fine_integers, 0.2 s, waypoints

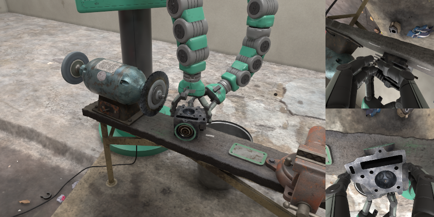R 652 47 510, 2 2 -100, -66 -75 -2, 121, tips 0 -70 146, 12 66 147, -12 70 146. L 572 98 477, 21 -90 -39, 84 37 -39, 3, tips 0 4 143, 12 -21 146, -12 -11 144. Camera 1404 -304 1059, -81 26 -53, 31 95 0
65162,4707,51042,-29147,11098,-156,12147,0,-7038,14617,1151,6643,14725,-1152,6993,14649,57179,9848,47673,9413,19504,-11136,258,0,367,14343,1152,-2124,14619,-1152,-1079,14355

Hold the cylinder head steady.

65046,4723,51301,-29200,10924,-199,10704,0,-4391,15125,1151,4281,15087,-1151,4593,15091,57371,9780,47873,10544,19672,-9142,0,0,-529,13831,1151,-2156,14628,-1151,16,13853
